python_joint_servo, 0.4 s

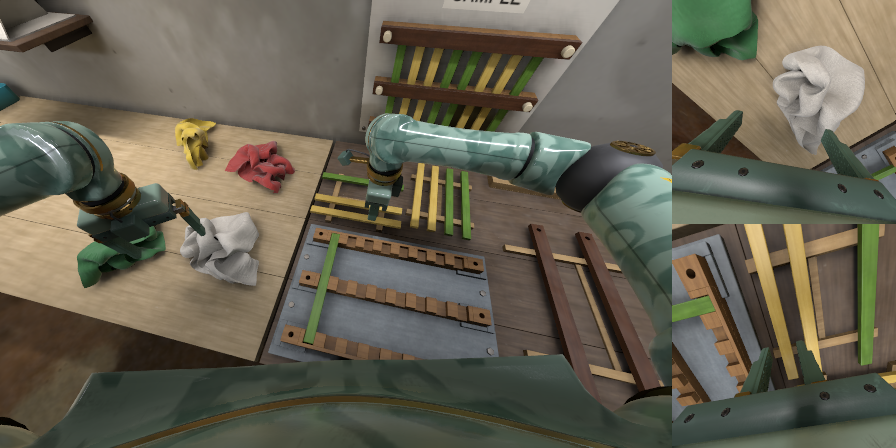R joints 83 29 -88 98 107 -103 26, 485 -108 65, 1 1 -100, 97 -26 1, 35. L joints 66 74 -62 129 118 -113 113, 376 323 128, 0 0 -100, 39 -92 0, 110. Torso joints 298. Base. Camera 152 -2 519, 54 -2 -84, -3 -100 0
right.servo_j([1.450, 0.504, -1.536, 1.702, 1.872, -1.805, 0.457])
right.gripper.move(0.035)
left.servo_j([1.157, 1.286, -1.083, 2.245, 2.060, -1.978, 1.969])
left.gripper.move(0.110)
torso.move(0.298)
base.move(0.000, 0.000, 0.000)

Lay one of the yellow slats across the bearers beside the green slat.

right.servo_j([1.375, 0.486, -1.544, 1.650, 1.786, -1.749, 0.406])
